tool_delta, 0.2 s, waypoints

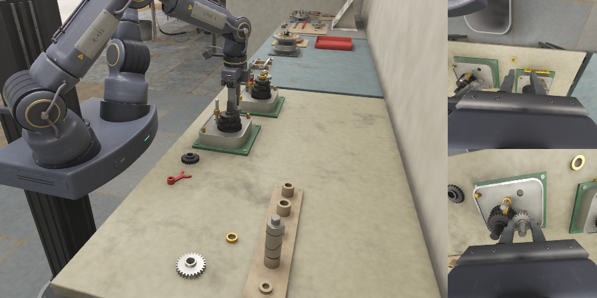R 32 402 1004, 0 100 0, 33 0 94, 33. L -43 293 1224, 0 100 0, 29 0 96, 33. Base. Camera 1358, 0 49 87, 100 0 0

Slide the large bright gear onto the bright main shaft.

R501499475500500500500 L500500500 B500500500
